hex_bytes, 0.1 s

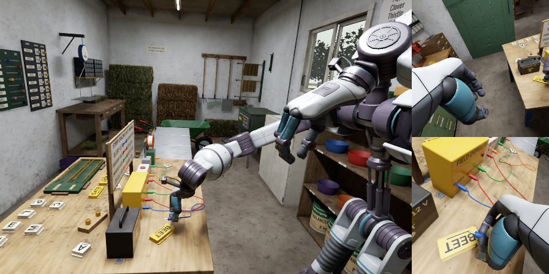R -103 591 822, -13 96 -26, -22 23 95, 0, tips 22 45 132, 27 69 135, 9 56 79. L 208 154 483, -6 98 17, 93 0 35, 23, tips 21 -36 153, 30 -80 155, 6 -80 154. Base. Camera 643, 2 26 96, 100 -6 0

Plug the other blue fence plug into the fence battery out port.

81E73784E80382686EFFF800800800800800800800800800800800800800800800CCC800800800800800800800800800800800800
